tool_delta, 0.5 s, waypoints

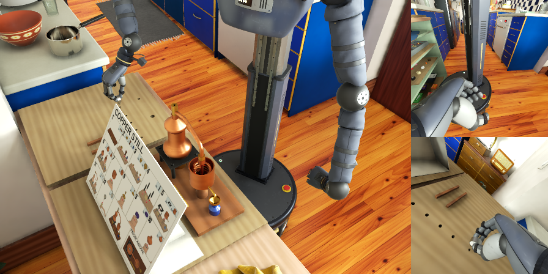R -349 880 1134, 0 100 0, -79 0 -62, 7, tips 16 36 124, 24 58 125, 6 57 126, -10 40 59, -21 40 53. L 468 1104 902, 48 79 39, 65 -1 -76, 37, tips 15 -21 124, 21 -72 126, 4 -73 125, -13 -73 121, -28 -75 109. Base. Camera 1758, 0 70 72, 100 0 0

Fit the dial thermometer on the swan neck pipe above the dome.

R576518418500500460493t501517494i498492497m500491496r500501497l500501498 L500500500500500500501t500500500i500500500m500500500r500500500l500500500 B500500500
